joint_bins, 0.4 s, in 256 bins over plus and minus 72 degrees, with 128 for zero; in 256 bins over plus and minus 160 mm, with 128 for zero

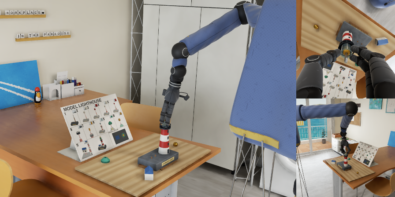R joints 100 38 -122 116 -57 -13 44, 704 -166 237, 18 6 -98, -50 87 -4, 26, tips 0 -25 176, 15 24 178, -15 23 178. Torso joints 857. Base. Camera -431 1226 834, 65 -71 -26, -73 -68 4

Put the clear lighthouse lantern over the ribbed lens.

128 128 128 128 128 128 128 53 128 118 131 128 136 130 128 137 129 128 128 128 128
